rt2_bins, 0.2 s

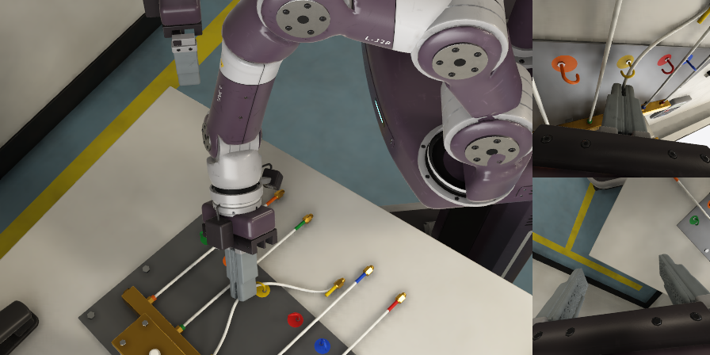R 413 -15 211, 0 0 -100, 0 100 0, 94. L 365 274 37, 1 62 -79, -67 59 45, 3. Base. Camera 375 698 1008, -5 -52 -85, -99 10 0

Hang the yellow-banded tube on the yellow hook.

0 128 128 128 128 128 128 0 128 129 128 128 128 129 190 128 128 128
